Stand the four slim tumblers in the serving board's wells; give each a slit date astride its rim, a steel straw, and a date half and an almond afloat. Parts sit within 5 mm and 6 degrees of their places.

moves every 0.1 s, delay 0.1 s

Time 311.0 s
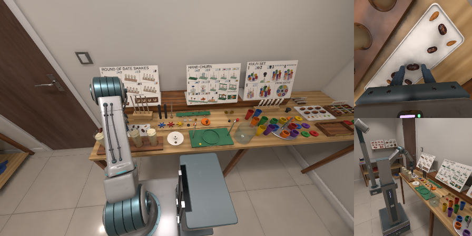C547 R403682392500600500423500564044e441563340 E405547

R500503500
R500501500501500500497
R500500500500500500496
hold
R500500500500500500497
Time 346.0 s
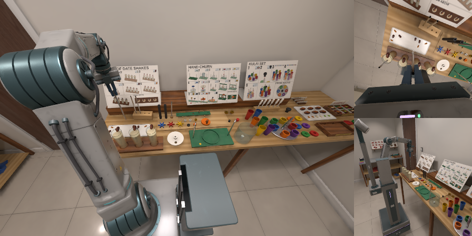C547 R416596379500600501589500546007e447529296 E405547

R486494446499511500500
R491501459499508500500
R496505474499505500500
R498505488
hold
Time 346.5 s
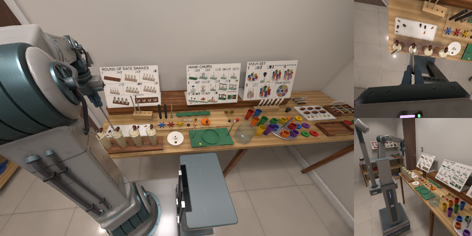C547 R410594355500600500595500530007e454523279 E405547

hold
hold
R500511500
R500524499
R500534498
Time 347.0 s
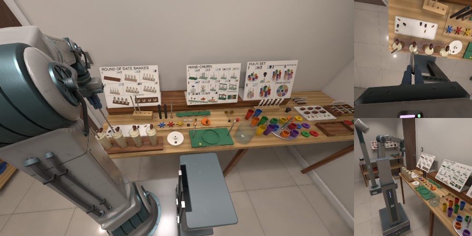C547 R410596353500600500595500530007e454523278 E405547

R500538498
R500541499
R500542500
R500542500e494503514
R500539499
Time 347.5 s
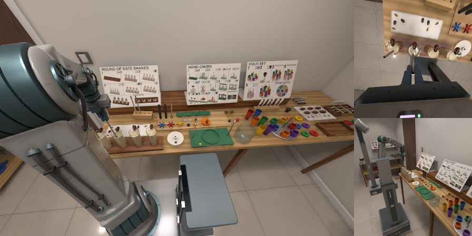C547 R410616353500600500595500530007e450524282 E405547

R501530499
R500521499
R500512500
R501507500
R500505500
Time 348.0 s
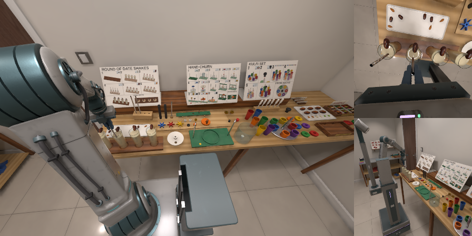C547 R410631353500600500595500530007e448526288 E405547

R500504500
hold
R500501500500500500513
hold
R500500500
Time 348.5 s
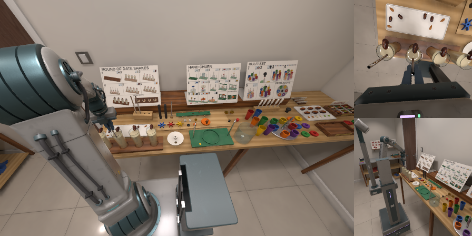C547 R410633353500600500595500530019e447526289 E405547

hold
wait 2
R500489500
R500479502
R502475509500498500500
R505477520500496500504
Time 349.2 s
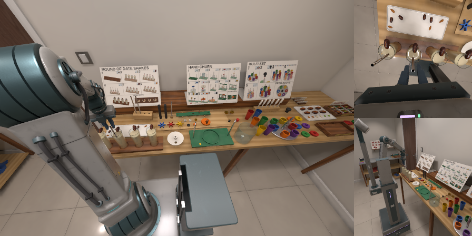C547 R410628353500600500595500530020e448526287 E405547

R508481537500492500500
R512485550500489500500
R513488558500487499500
R513490560500487500500
R513492560500487500500e497521544
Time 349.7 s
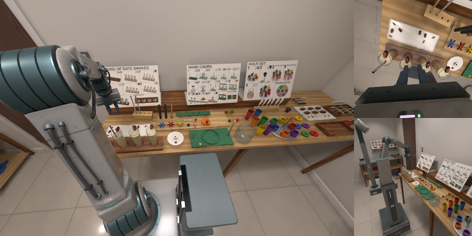C547 R415619374500600500590500545024e446529297 E405547

R514495561500486500500
R514497561500486500500
R513498560501487500500
R513499557501488500500
R512500552501489500500
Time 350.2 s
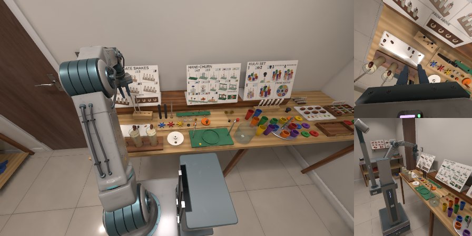C547 R422615406500600499576500565024e445544322 E405547

R508501540501491500500
R505501525501494500500
R502500511
hold
R499500500500500500500
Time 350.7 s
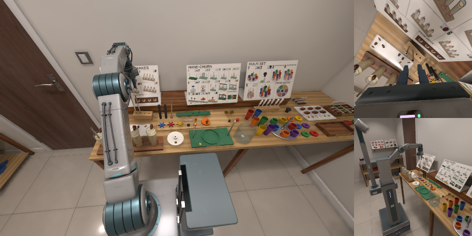C547 R426616424500600500566500575024e445560338 E405547

hold
hold
R500508500
R500516500
R500521500
